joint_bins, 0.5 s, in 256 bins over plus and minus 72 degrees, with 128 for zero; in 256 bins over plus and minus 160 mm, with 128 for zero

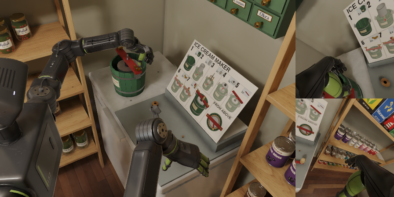R joints 100 25 -76 98 -113 95 -111, 524 -52 1146, 0 0 -100, 100 0 0, 96, tips 15 -12 123, 21 106 124, 4 106 125, -13 107 122, -28 104 102. L joints 78 88 -64 95 62 -80 51, 442 589 1073, 0 0 -100, -70 -71 0, 42, tips 13 -21 123, 21 -78 125, 4 -78 125, -13 -78 122, -27 -80 109. Torso joints 439. Base. Camera 384 -481 1852, 5 72 -69, 100 -7 0

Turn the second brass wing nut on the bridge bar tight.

128 128 128 127 128 128 128 255 128 128 128 128 128 128 128 128 128 128 128 128 128 128 128 127 140 127 136 135 135 121 127 130 131 129 128 128 128 128 128 128 128 128 128 128 128 128 126 128 128 128
